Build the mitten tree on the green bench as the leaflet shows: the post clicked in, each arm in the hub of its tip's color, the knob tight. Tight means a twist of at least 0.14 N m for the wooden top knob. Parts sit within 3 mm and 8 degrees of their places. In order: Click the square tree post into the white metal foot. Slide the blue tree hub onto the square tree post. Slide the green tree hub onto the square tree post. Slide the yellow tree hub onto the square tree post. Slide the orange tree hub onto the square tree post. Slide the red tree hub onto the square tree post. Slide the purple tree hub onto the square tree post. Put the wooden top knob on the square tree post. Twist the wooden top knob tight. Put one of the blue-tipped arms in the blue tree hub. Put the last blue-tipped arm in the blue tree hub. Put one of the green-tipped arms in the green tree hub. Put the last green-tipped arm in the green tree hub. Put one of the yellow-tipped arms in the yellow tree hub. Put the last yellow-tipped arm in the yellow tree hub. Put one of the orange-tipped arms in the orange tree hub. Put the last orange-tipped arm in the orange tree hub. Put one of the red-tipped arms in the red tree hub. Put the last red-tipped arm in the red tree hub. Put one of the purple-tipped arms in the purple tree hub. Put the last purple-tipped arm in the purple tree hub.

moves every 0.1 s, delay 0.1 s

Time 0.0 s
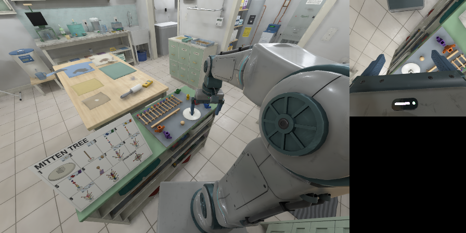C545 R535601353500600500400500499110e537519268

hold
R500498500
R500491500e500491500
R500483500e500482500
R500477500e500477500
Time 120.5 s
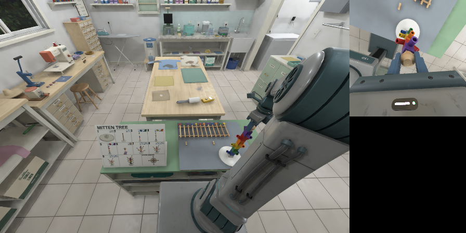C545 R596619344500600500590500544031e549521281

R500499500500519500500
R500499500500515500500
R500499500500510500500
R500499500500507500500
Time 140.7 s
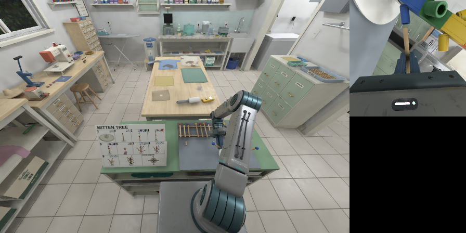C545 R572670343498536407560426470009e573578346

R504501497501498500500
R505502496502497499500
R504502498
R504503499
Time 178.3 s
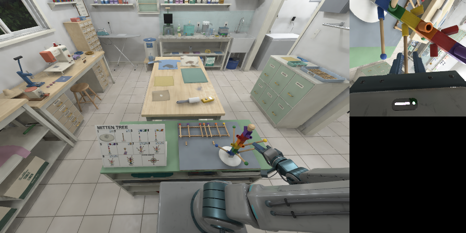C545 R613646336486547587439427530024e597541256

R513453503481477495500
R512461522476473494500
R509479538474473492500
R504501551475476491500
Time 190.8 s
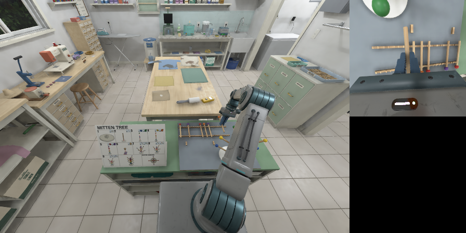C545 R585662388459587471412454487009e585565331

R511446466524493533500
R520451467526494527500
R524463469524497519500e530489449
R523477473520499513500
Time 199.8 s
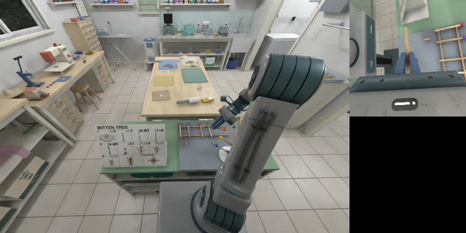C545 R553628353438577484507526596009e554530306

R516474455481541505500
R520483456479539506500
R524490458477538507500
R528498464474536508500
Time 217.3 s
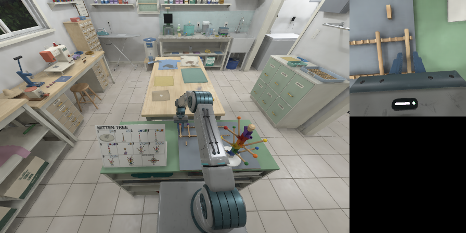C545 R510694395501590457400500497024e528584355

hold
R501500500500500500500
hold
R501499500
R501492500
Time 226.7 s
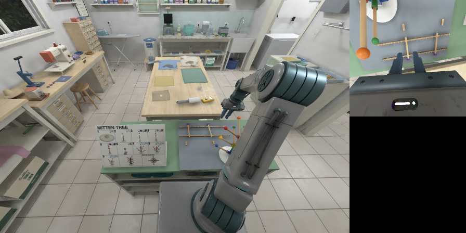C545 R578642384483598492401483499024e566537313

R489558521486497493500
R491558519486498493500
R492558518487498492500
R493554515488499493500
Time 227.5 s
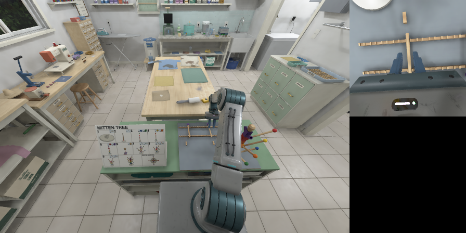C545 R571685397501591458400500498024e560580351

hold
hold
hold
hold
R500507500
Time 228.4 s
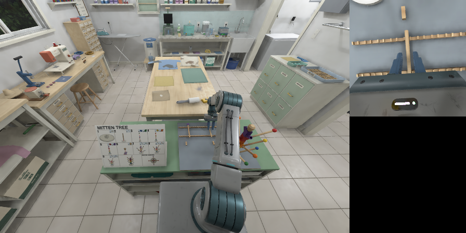C545 R571692397501591458400500497024e560586353

R500509500500500500476
R500504500
hold
hold
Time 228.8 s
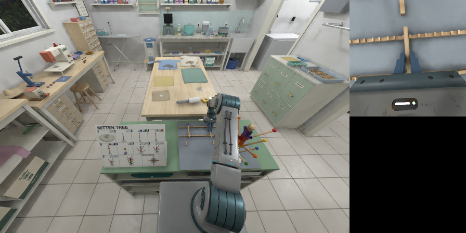C545 R571696397501590457400500497009e560588354

R501499500
R501493500
R501486500
R500480500
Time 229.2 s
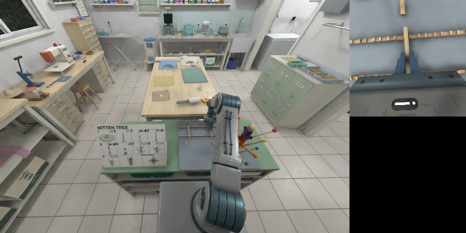C545 R571694397501591458400500497009e560587354

R500476499501500500500
R503466495502501498500
R506456490504501495500
R508448486506501492500
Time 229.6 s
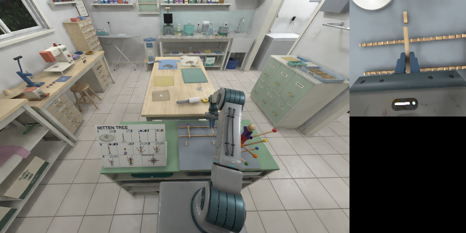C545 R573679395504592461400504498009e558573348

R510444482508501491500
R511443479510502490500
R511443478511504490500
R511444478511505490500
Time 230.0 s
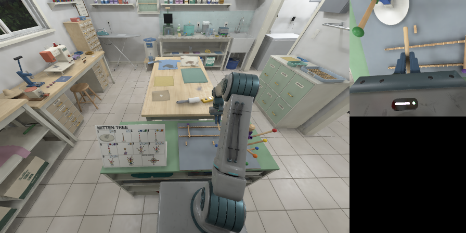C545 R577658388515595472401516502009e554554337

R513444478512506490500
R517445478514507490500
R521445479515507489500
R527448480517508488500
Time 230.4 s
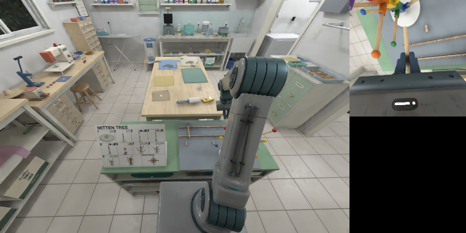C545 R583635379527596490405529515009e548534316

R531452481519508488500
R530462481518507489500
R526473482515505491500
R517487486509503494500
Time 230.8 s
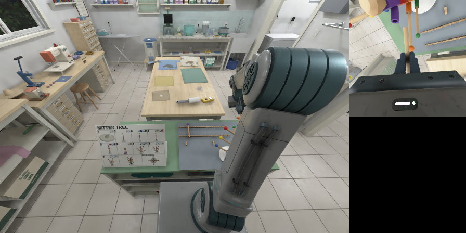C545 R596616370544589512414537535009e543522290

R508497490504502497500
R503501495
hold
hold
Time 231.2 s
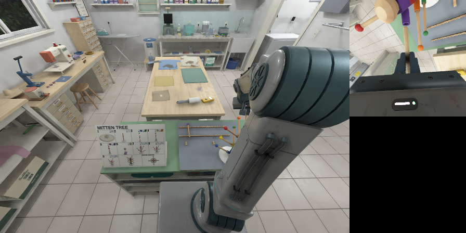C545 R599615367546587515416538538009e542521287

R499501499
R498502498500499499500
R498503497
R499504496
R499504496
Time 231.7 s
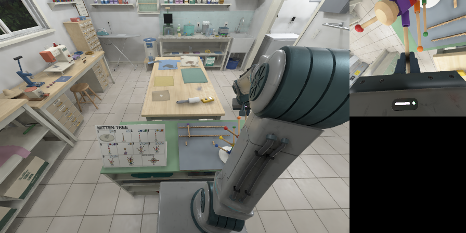C545 R598616366547587515416539537009e542521286

R500503497
R500502497
R500503496
R500504495
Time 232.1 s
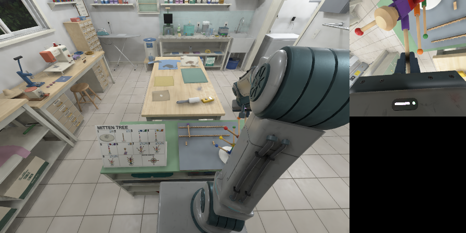C545 R598617365547587515416539538009e542521286

R500504495
R500503496
R500504496
R500504495
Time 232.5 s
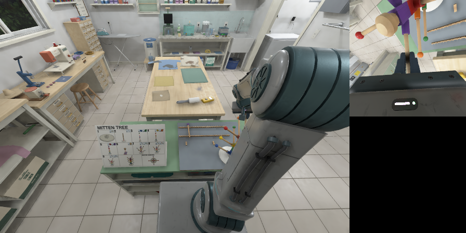C545 R598619363547587515416539537009e542521285

R500504495
R500503495500501500500
R500504496
R500503497
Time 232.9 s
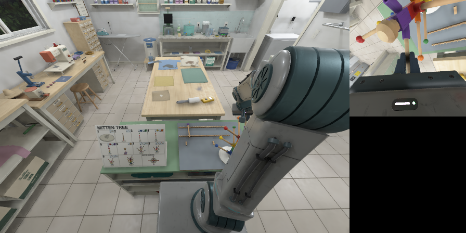C545 R598620361547587515416539538009e542521284

hold
hold
R500500500500500500500
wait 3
R500500499500500500515
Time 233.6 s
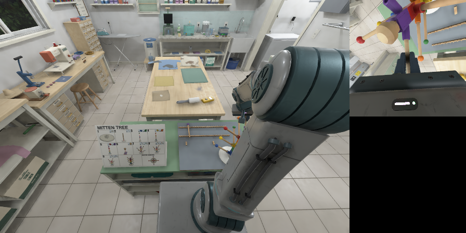C545 R598620361547587515416539538009e542521284

hold
hold
hold
R500499500
R497494498
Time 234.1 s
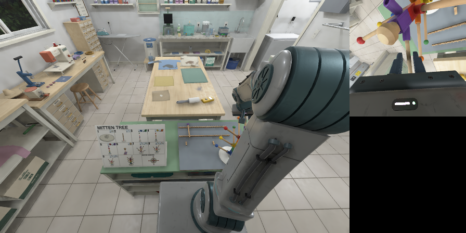C545 R598620361547587515416539538024e542521284

R492489497
R486485496498500501500
R479485497495500502500
R468497501490498505500
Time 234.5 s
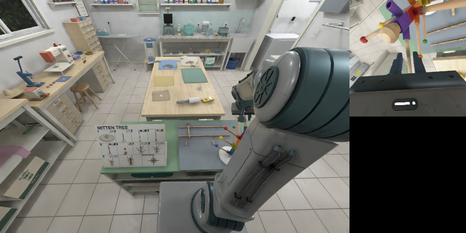C545 R595616359547587514416539538024e541520281

R458512505484497508500
R453528511480496510500
R452537515479496512500
R454543519480496513500
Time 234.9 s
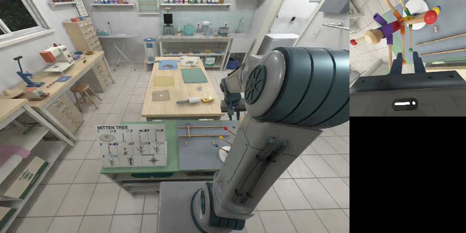C545 R576622362536593494410536524024e540523295

R458544523482496513500
R462545526485497513500
R464546527487497512500
R466546528488497511500
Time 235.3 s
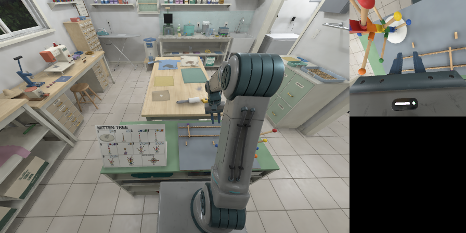C545 R560638370521594474404525513024e540532314

R466546529489497510500
R467546528490497509500
R467547527491497508500
R467547526491496507500
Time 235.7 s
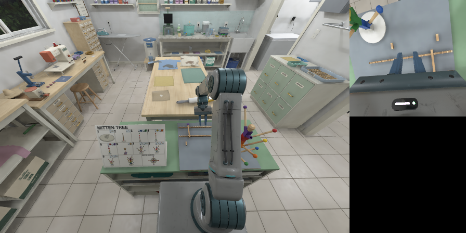C545 R544660383508590456401511504024e540557342

R467547525491496507500
R471543522492497506500
R477537517494498504500
R485527511496499503500
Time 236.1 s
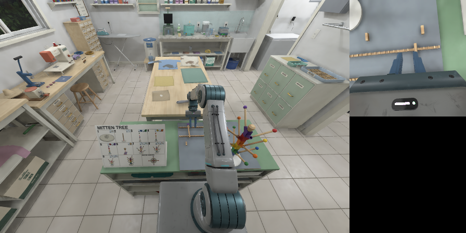C545 R532677392503584446400503499024e537576353

R492518506498499502500
R497508503
hold
R500500500
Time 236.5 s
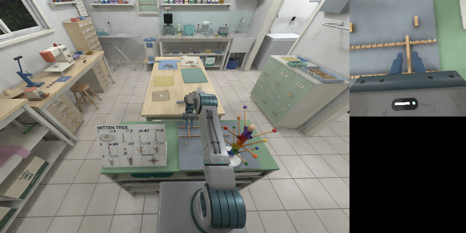C545 R527686396501582442400500497024e535588357

hold
R501501500
R500506500
R500513499
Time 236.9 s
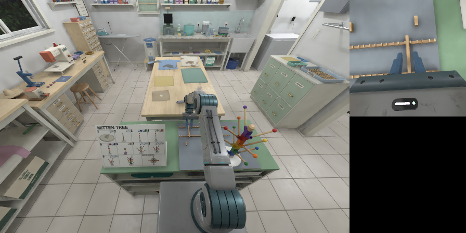C545 R528686396501582443400500497024e535589357

R500519499
R500521499
R500516500
R500510500500500500476
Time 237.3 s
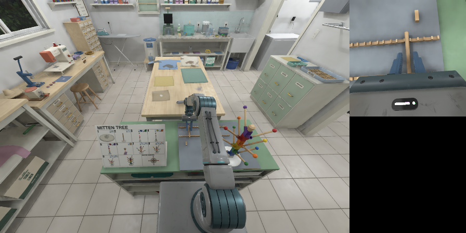C545 R527694395501582443400500497024e535594359

hold
hold
hold
R501499500
R501493500
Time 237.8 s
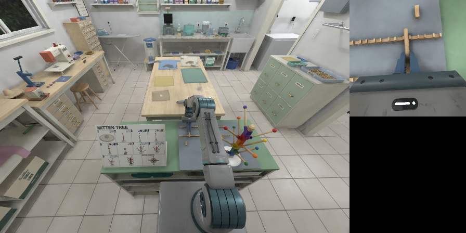C545 R527695395501582443400500497009e535595359

R501485500
R501478499500502499500
R503472497501505498500
R510464492502513495500
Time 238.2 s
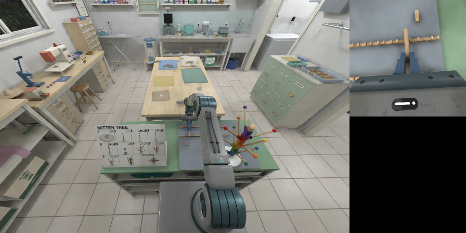C545 R528690395501582443400500498009e535591358

R519455487502523493500
R526450482502532490500
R530449478502539488500
R531449476500542487500
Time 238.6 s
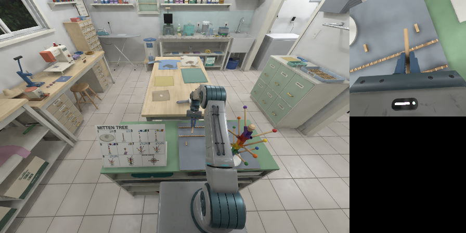C545 R535673390493584446405510529009e540572351

R530449476499544487500
R529449477497544488500
R527449476496544489500
R526449475495544491500
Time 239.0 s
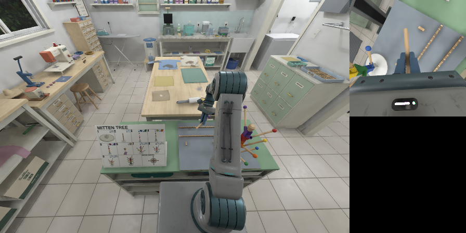C545 R547651380477587456444526579009e545550336

R524449474494544492500
R522448472493544493500
R521449469493544494500
R521451465492544496500
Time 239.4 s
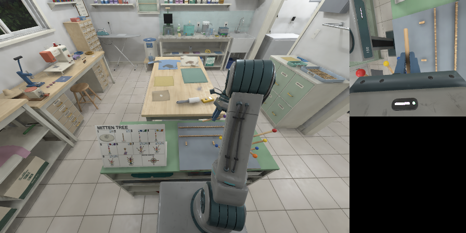C545 R558629370463587468507537593009e547536318

R522454461491543498500
R523461457489543498500
R526468453488543498500
R530480450487543497500
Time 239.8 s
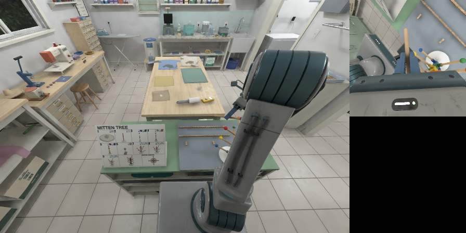C545 R567610353452586485562545564009e547525298

R534492448485542496500
R536505448484541495500
R537514451484539493500
R534519461486533493500
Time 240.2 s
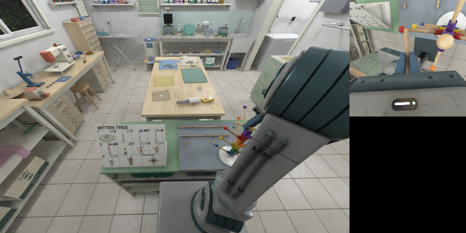C545 R583606329452588499588548498009e547520280

R529521472488526494500
R519518487492516496500
R510512497496507498500
R503506501499502499500
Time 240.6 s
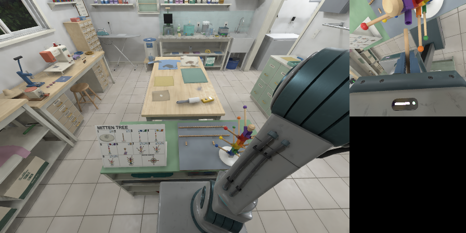C545 R593614319458591501584539463009e549521282

R501502501
hold
hold
R499500502
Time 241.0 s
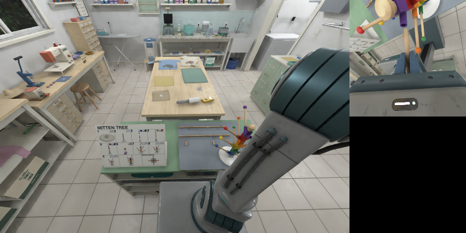C545 R594615320459591501584538462009e549521282

R499500504
R499499505499500500500
R499500506
R500502505
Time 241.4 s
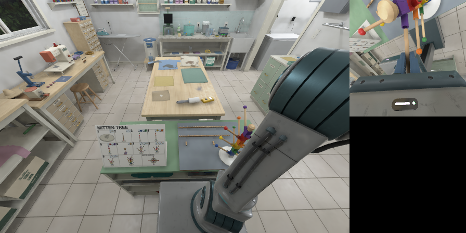C545 R594615321459591501584538462009e549521283

R500503504
R500503504
R500503504
R501503505
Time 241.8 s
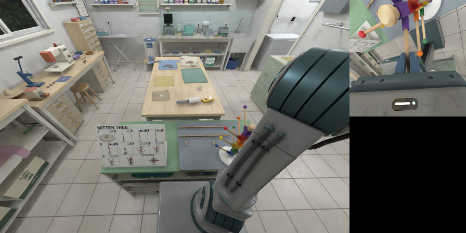C545 R593616323459591500584538461009e549522285

R501504505
R501503505
R501503505
R501504505
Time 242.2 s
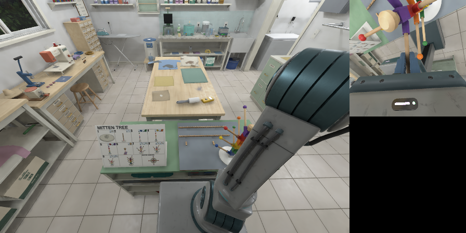C545 R594618325459591500584538461009e550522287

R500504505
R500504505
R500504505
R501503505
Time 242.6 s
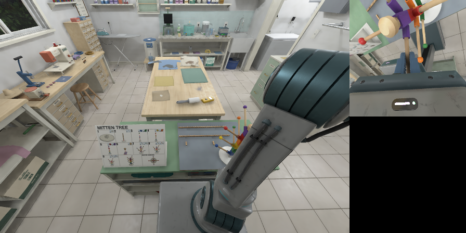C545 R594619327459591500584538461009e551523289

R501502504
R500501502
hold
hold
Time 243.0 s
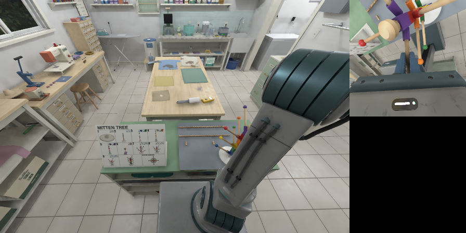C545 R594620327459591500584538461009e551523291

hold
R500500501500500500500
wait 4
R500500501500500500515
hold
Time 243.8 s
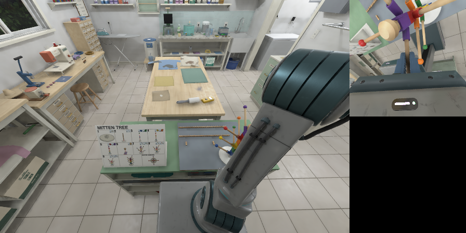C545 R594620327459591500584538461011e551523291

hold
R500500499
R501497499
R504491500
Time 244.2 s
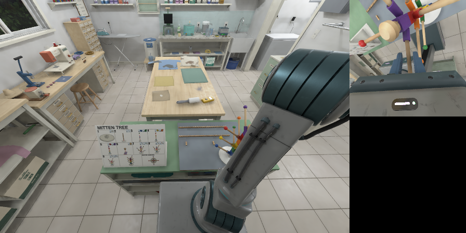C545 R594620327459591500584538461024e551523290

R508483500
R512476498
R515470490500499500500
R518466477499498501500
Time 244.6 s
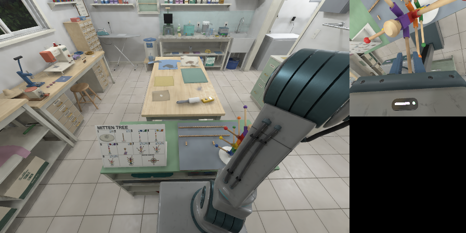C545 R598612327459591500584538462024e551523289

R518466463499497502526
R513470451499497502500
R507477444
R501484440500500501500
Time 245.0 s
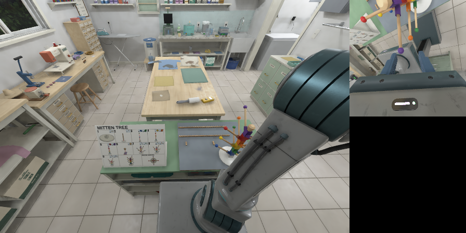C545 R604599310457590497585539464050e551521282

R500492441500502500500
R501499445500502499500
R501503454500502499500
R501505466500502499500
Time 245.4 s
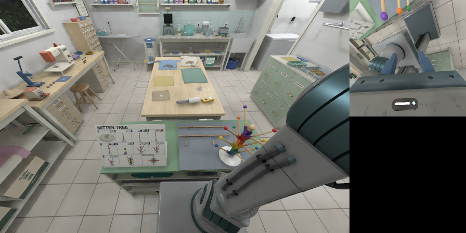C545 R605596284458591500584539463050e547519268

R501505478
R501503489500500499500
R501501495
hold
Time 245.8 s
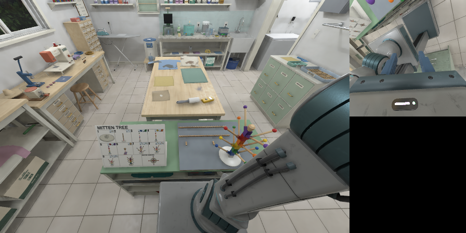C545 R605597278459591501584538462050e546519266

hold
hold
hold
hold
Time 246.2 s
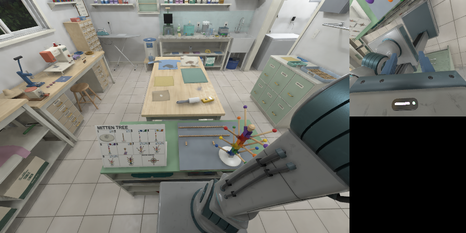C545 R606597278459591500584538462050e546519266

hold
hold
hold
hold
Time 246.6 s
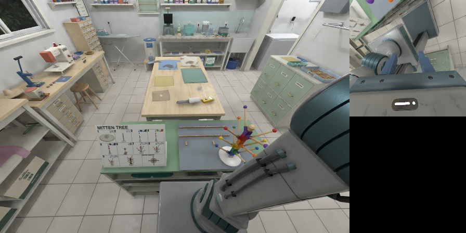C545 R605597278459591500584538462050e546519266

done
